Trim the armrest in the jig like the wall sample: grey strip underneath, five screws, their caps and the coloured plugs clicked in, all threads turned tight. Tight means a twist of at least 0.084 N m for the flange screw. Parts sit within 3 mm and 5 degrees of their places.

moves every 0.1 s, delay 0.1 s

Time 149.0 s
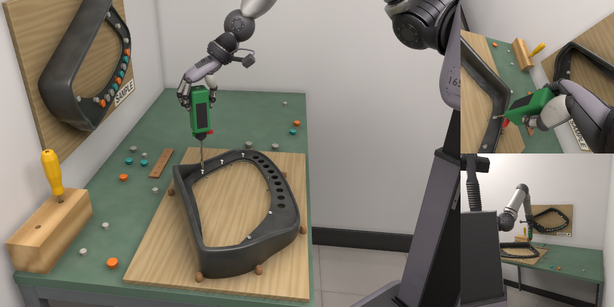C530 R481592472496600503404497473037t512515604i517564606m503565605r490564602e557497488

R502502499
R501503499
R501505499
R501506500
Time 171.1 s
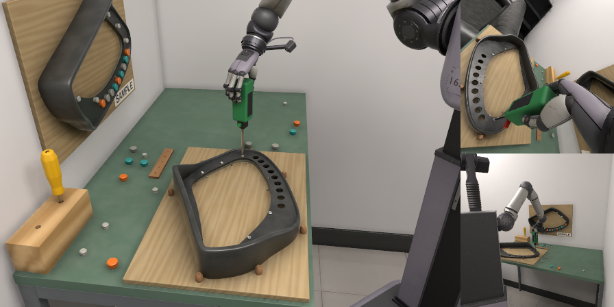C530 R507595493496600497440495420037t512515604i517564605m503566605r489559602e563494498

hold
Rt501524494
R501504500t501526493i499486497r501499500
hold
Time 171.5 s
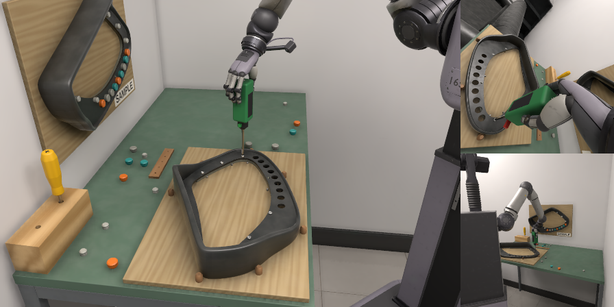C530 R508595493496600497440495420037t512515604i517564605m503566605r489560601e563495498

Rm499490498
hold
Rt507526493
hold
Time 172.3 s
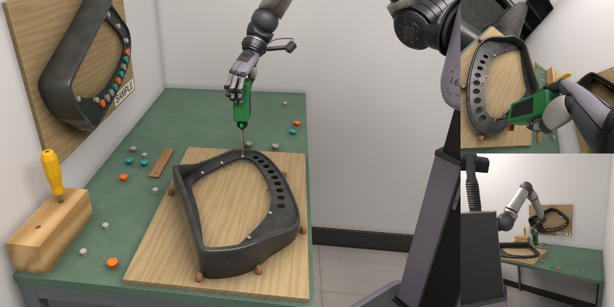C530 R508596493496600496441495419037t501514603i517561605m504567605r489563602e563495498

Rt521522496i499495500
Rm498491498r500498500
R501501500500501499500t519521496
R501498500500497499500
R500496501500492499500t519520497
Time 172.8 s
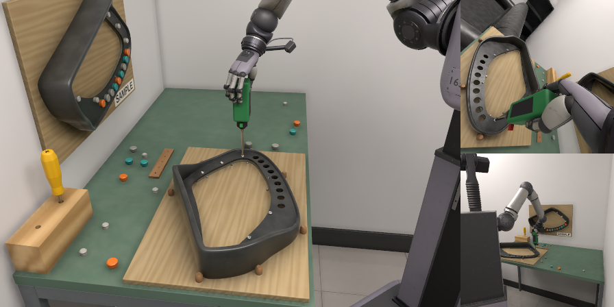C530 R508595493496600496442495419038t502514603i518561605m504568605r489563602e562495498

R501496501501487500500
R501496500501484500500
R501496500500482500500e491507498
R501496499500482500500
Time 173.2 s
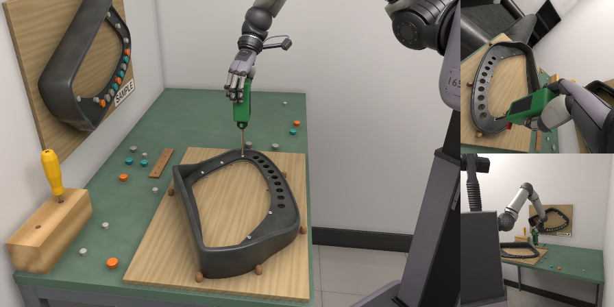C530 R507595493497600496455495411039t508514604i518563606m503567605r489562602e561496498

R502496499500481500500
R502496499500481500500t511521495i499490498r500499500
R501496500500480501500t509523494i499488497r500499500
R501496500500483501500t506523494i499486497
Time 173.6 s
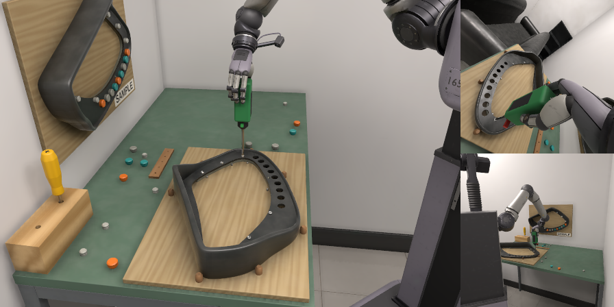C530 R507595493498600496476495403038t516515605i517565606m502566605r489560602e558499497

R501495500500486500500t503523494m500492498r501500500
R501494499500491500500t500523494i500484497m501492498r501500500
Rt498522494
Rt497522494
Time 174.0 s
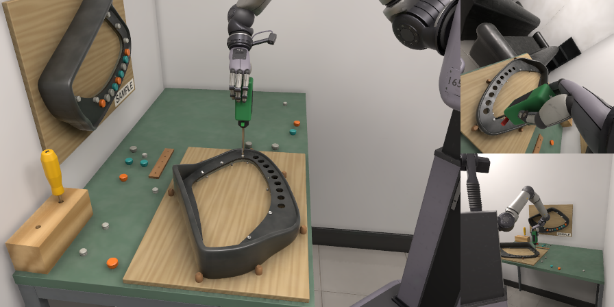C530 R507594494499600495494495400036t521517605i516565606m502565605r489557601e556501498

Rt496520494i500485497
Rt495520495
hold
hold
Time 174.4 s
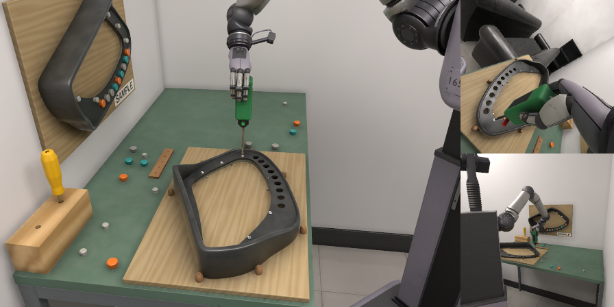C530 R507594494499600495495495400037t519516605i517565606m503565605r489558601e556501498

Rt497520495e503501509
Rt497520495i500487497e507501519
Re511502528
R501495498t497519495e512502527
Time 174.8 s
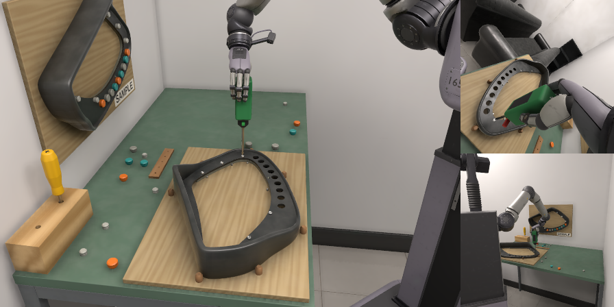C530 R507594494499600495495495400037t516515605i517565605m503566605r489558602e557501500

R502489492e511496513
R502484483500503500500t498522494e509489496
R501485473500510500500t499524494i499487498e509484486
R501489465500517500500t499526493m500491498e510483484
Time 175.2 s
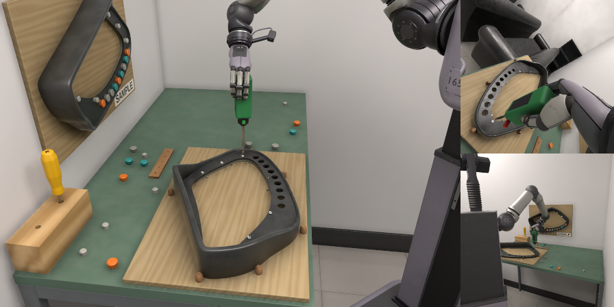C530 R508591492499600495495495400038t514515605i518564605m503566605r489559602e561500505

R501493458500521500500e511483484
R502496453500522500500t500524493e510485484
R502497450499522500500t500523494m500491498e509486484
R502498449499523500500
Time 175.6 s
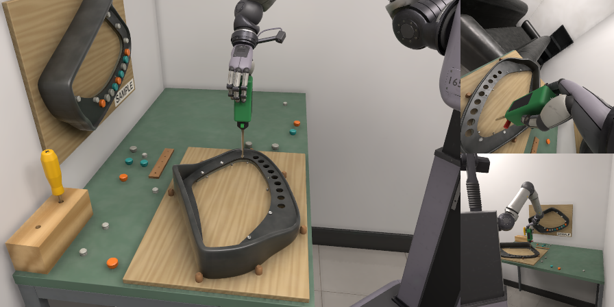C530 R507589479498600496474495404037t513515605i517564605m503566605r489559602e564494500

R502498449499523500500t500521495i500488498m500492498r501499500
R502498449500523500500
R502498449500522500500t500520495
R502498449500522500500i499489498
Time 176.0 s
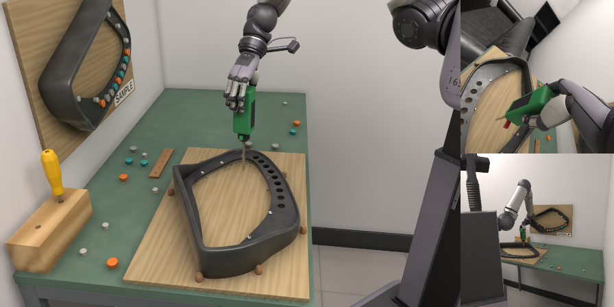C530 R508589462497600496449495414038t513515605i517564606m503566606r489560602e566491495

R502498449499522500500
R503498449500522500500t500519496
R503497450500522500500t500520495
R501496451500523500500
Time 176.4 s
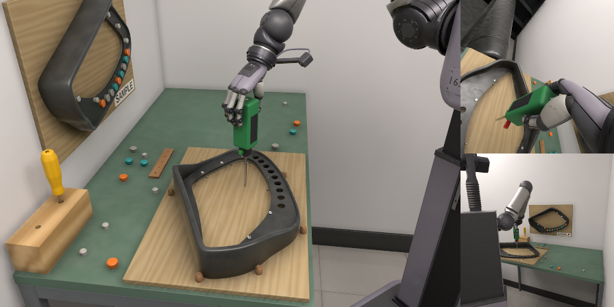C530 R508589444496600496429495430038t513515605i517564606m503566606r489560602e563495500

R500495450499523501500
R500496448499523501500t500522495i500488498
R501497449499523501500e484502450
R502499453499522500500
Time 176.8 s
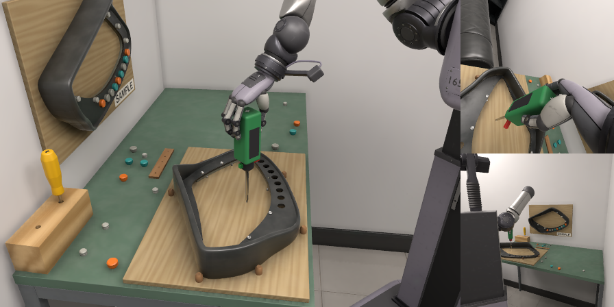C530 R508589428496600498413495451038t513515605i517564606m503566606r489560602e555501496

R503501461499520500500
R503503469499516500500
R503506476
R502508483
